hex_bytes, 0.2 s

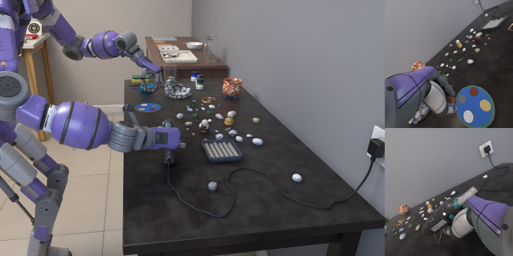R -53 454 994, 8 45 89, 100 -2 -8, 0, tips 17 38 123, 20 48 125, 4 43 123, -12 67 121. L -162 428 1417, 0 100 0, -100 0 8, 17, tips 16 -24 124, 24 -54 125, 6 -57 125, -10 -43 55. Base. Camera 506, 1 39 92, 100 -3 0

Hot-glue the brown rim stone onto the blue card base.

7947FA83C800800800FFF800800800800800800800800800800800800800800800800800800FB180D8067FE800800800800800800800800800800800800
